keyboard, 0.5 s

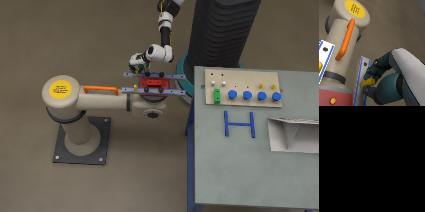R -90 1597 1076, -1 100 0, -95 -1 30, 7, tips 16 34 124, 25 56 126, 6 57 125, -10 43 56, -22 41 51. Base. Camera 2524, 2 88 47, 100 -2 0

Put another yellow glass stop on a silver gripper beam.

> a1 r9 z16 thumb -2 -24 5 index 3 21 3 middle 1 17 3 ring 0 -1 2 little 0 -1 1
